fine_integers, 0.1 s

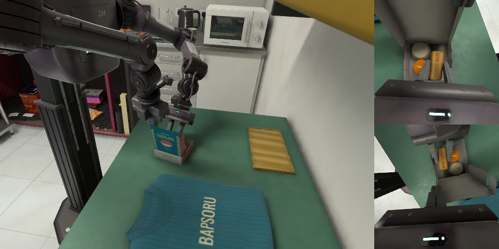R 368 -43 134, -6 23 -97, 99 -14 -9, 0. L 395 38 44, -4 -54 -84, -100 7 0, 29. Base. Camera 724 -603 568, -33 78 -53, 91 41 4
36753,-4322,13364,-22145,-19109,-1571,26,39518,3770,4371,18227,-19495,5364,2910,0,0,0

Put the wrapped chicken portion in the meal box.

36702,-4292,13311,-22107,-19085,-1496,0,38901,3766,4352,18476,-19290,5452,2637,-9,7,-2
